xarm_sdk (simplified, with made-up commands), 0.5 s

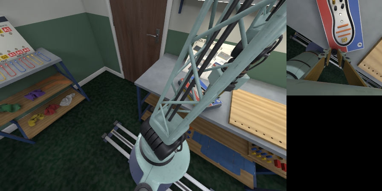R -108 -376 88, 0 0 -100, -89 -45 0, 27. Base. Camera 23 147 595, 36 -52 -77, -83 -56 0
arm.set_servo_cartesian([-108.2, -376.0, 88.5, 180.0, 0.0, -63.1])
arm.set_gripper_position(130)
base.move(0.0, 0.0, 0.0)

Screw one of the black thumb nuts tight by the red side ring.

arm.set_servo_cartesian([-108.2, -376.0, 88.6, 180.0, 0.0, -109.8])
arm.set_gripper_position(2)
